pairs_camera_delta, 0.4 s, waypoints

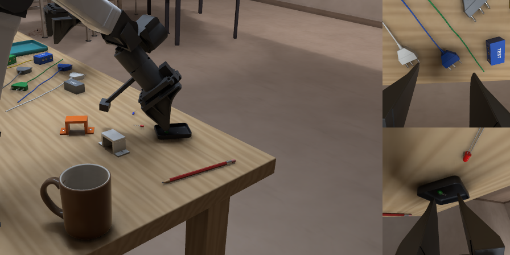R -62 -10 1041, 60 71 37, -2 -45 89, 32. L -416 -274 1351, -4 88 47, -49 -43 76, 75. Camera 478, 4 -90 -44

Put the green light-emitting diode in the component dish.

R: position x=-4 y=-18 z=-9 rotation rx=-0.5 ry=-1.7 rz=+3.7 grip=+29
